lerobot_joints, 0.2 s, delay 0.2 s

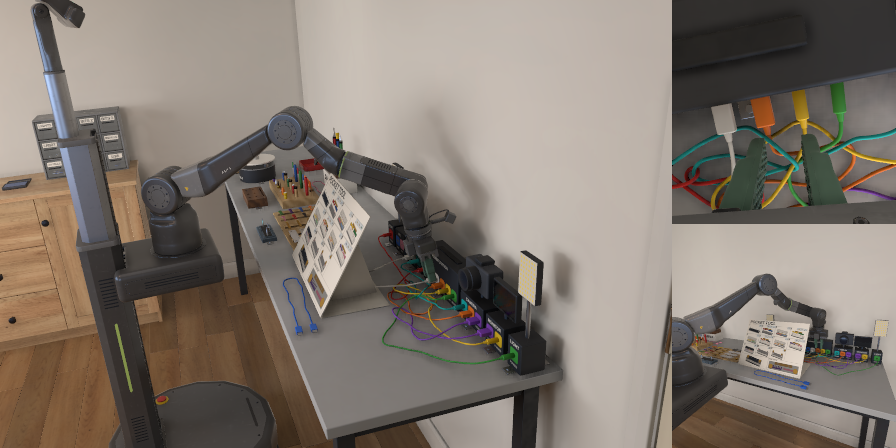R joints 34 72 36 6 61 -27, 663 -466 885, 21 -3 -98, -17 -99 -1, 26. Torso joints 513. Base. Camera -17 -1761 1619, 29 88 -37, 94 -34 -7
{"j1.pos": 34.4, "j2.pos": 72.0, "j3.pos": 36.5, "j4.pos": 6.2, "j5.pos": 60.7, "j6.pos": -27.1, "grip.pos": 23, "t1.pos": 513.4, "forward.pos": 0.0, "left.pos": 0.0, "turn_left.pos": 0.0}

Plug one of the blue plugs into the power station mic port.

{"j1.pos": 41.4, "j2.pos": 68.8, "j3.pos": 42.0, "j4.pos": 2.6, "j5.pos": 58.6, "j6.pos": -11.8, "grip.pos": 23, "t1.pos": 513.4, "forward.pos": 0.1, "left.pos": 0.0, "turn_left.pos": 0.0}
